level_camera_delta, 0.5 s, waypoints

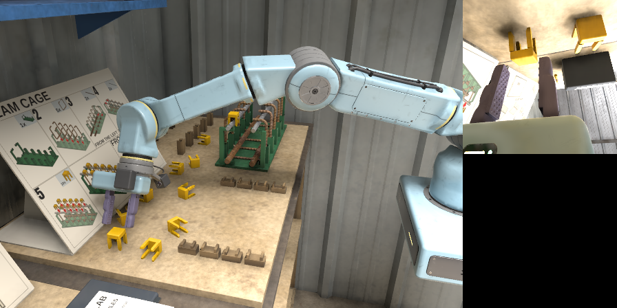R -195 401 620, -13 87 -48, 96 -1 -26, 37. Base. Camera 468, 0 39 92, 100 0 0

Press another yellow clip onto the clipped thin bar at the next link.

R493517491500500500500 B500500500
